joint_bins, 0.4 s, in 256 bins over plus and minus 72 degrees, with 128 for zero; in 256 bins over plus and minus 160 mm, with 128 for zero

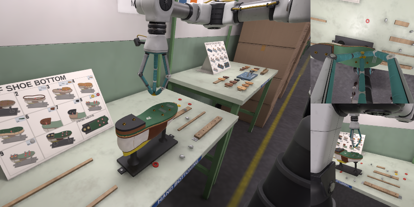R joints 83 27 -84 92 -97 94 10, 500 -14 245, 0 0 -100, -57 -82 0, 11, tips 0 -10 198, 11 6 199, -11 6 199. Torso joints 455. Base. Camera 242 495 482, 39 -80 -45, -89 -46 5

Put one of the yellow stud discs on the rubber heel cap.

128 105 127 110 126 127 133 0 128 128 128 128 128 128 128 128 128 128 128 128 128
